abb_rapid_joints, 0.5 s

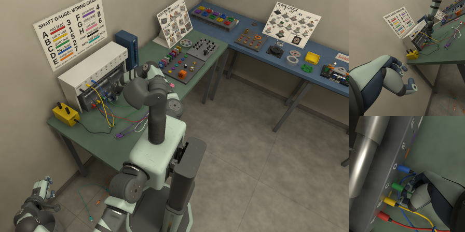R joints 103 46 30 76 15 -8 75, 610 -356 893, 65 59 -49, -10 -57 -82, 0, tips 15 29 90, 16 45 92, 5 37 57, -9 35 51. L joints 148 101 49 117 59 -32 -98, 391 302 1100, 5 -41 -91, -66 67 -33, 14, tips 14 -21 90, 14 -58 92, 5 -37 62, -8 -34 56. Torso joints 807. Base. Camera -157 462 2106, 19 -59 -79, -91 -40 8
T_ROB_R: MoveAbsJ [102.7,45.6,30.2,76.2,14.6,-8.3,74.9], vmax, fine, tool0;
T_ROB_R: g_MoveTo 0.0;
T_ROB_R: Set_thumb [14.8,28.6,90.2];
T_ROB_R: Set_index [15.8,44.8,91.9];
T_ROB_R: Set_middle [5.5,36.8,56.7];
T_ROB_R: Set_ring [-8.6,34.8,50.6];
T_ROB_L: MoveAbsJ [148.3,101.3,49.4,116.8,58.9,-32.1,-97.9], vmax, fine, tool0;
T_ROB_L: g_MoveTo 13.7;
T_ROB_L: Set_thumb [14.2,-21.1,90.3];
T_ROB_L: Set_index [14.1,-58.1,91.6];
T_ROB_L: Set_middle [4.6,-36.7,62.3];
T_ROB_L: Set_ring [-8.2,-33.6,55.6];
Set_torso [806.7];
Set_base [0.0,0.0,0.0];

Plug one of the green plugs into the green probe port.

T_ROB_R: MoveAbsJ [100.9,42.9,31.3,70.6,14.5,-11.4,75.8], vmax, fine, tool0;
T_ROB_R: Set_thumb [15.4,34.7,87.8];
T_ROB_R: Set_index [16.7,38.0,88.1];
T_ROB_R: Set_middle [5.5,37.9,52.8];
T_ROB_R: Set_ring [-8.7,35.9,46.7];
T_ROB_L: MoveAbsJ [148.1,100.5,48.6,116.2,57.8,-32.2,-97.8], vmax, fine, tool0;
T_ROB_L: g_MoveTo 13.3;
T_ROB_L: Set_thumb [14.3,-21.0,90.3];
T_ROB_L: Set_index [13.9,-58.0,91.2];
T_ROB_L: Set_middle [4.6,-36.9,62.5];
T_ROB_L: Set_ring [-8.2,-33.3,55.6];
Set_base [-0.2,0.0,0.0];
